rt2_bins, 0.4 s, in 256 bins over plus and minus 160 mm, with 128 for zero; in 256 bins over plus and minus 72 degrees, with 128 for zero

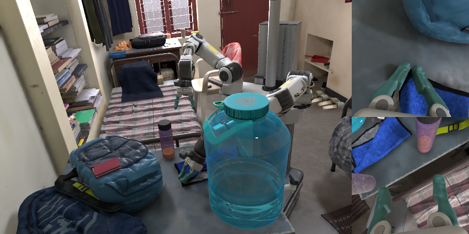R 431 -221 185, 50 26 -83, 49 -87 2, 72. L 703 -41 27, 60 -32 -73, -47 -88 0, 2. Camera 1311 515 717, -66 -60 -45, -63 77 -11

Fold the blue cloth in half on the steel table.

0 159 169 75 125 111 155 227 127 129 124 128 127 128 254
